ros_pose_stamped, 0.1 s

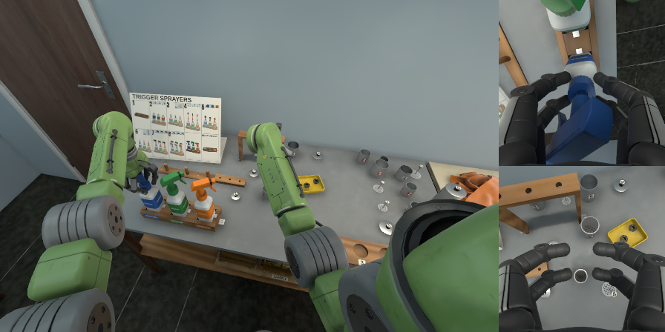R 622 -338 200, 41 -40 -82, -70 -71 0, 25, tips 18 -21 131, 18 21 131, -18 21 131, -18 -21 131. L 696 129 168, 0 0 -100, -71 71 0, 28, tips 18 22 147, 18 -22 146, -18 -22 147, -18 22 147. Base. Head -22 48. Camera 109 -30 808, 62 -25 -74, -37 -93 0
right_pose: {position: {x: 0.6217, y: -0.3384, z: 0.2004}, orientation: {x: 0.883, y: -0.360, z: 0.278, w: 0.115}}
right_gripper: {position: 0.0255}
right_thumb: {thumb_x: 0.0184, thumb_y: -0.0207, thumb_z: 0.1306}
right_index: {index_x: 0.0184, index_y: 0.0207, index_z: 0.1307}
right_middle: {middle_x: -0.0184, middle_y: 0.0207, middle_z: 0.1308}
right_ring: {ring_x: -0.0184, ring_y: -0.0209, ring_z: 0.1307}
left_pose: {position: {x: 0.6963, y: 0.1290, z: 0.1676}, orientation: {x: -0.381, y: 0.924, z: 0.001, w: 0.000}}
left_gripper: {position: 0.0282}
left_thumb: {thumb_x: 0.0185, thumb_y: 0.0220, thumb_z: 0.1466}
left_index: {index_x: 0.0184, index_y: -0.0221, index_z: 0.1464}
left_middle: {middle_x: -0.0184, middle_y: -0.0221, middle_z: 0.1466}
left_ring: {ring_x: -0.0184, ring_y: 0.0224, ring_z: 0.1468}
base: {forward: 0.0000, left: 0.0000, turn_left: 0.000}
head: {pan: -0.382, tilt: 0.835}

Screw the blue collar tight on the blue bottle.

right_pose: {position: {x: 0.6216, y: -0.3383, z: 0.2007}, orientation: {x: 0.883, y: -0.360, z: 0.278, w: 0.115}}
right_thumb: {thumb_x: 0.0184, thumb_y: -0.0210, thumb_z: 0.1306}
right_index: {index_x: 0.0184, index_y: 0.0208, index_z: 0.1306}
right_middle: {middle_x: -0.0184, middle_y: 0.0211, middle_z: 0.1308}
right_ring: {ring_x: -0.0184, ring_y: -0.0210, ring_z: 0.1309}
left_pose: {position: {x: 0.6967, y: 0.1293, z: 0.1675}, orientation: {x: -0.587, y: 0.810, z: 0.002, w: 0.000}}
left_gripper: {position: 0.0297}
left_thumb: {thumb_x: 0.0189, thumb_y: 0.0219, thumb_z: 0.1467}
left_index: {index_x: 0.0184, index_y: -0.0223, index_z: 0.1465}
left_middle: {middle_x: -0.0184, middle_y: -0.0228, middle_z: 0.1464}
left_ring: {ring_x: -0.0184, ring_y: 0.0226, ring_z: 0.1470}
base: {forward: 0.0001, left: 0.0000, turn_left: 0.000}
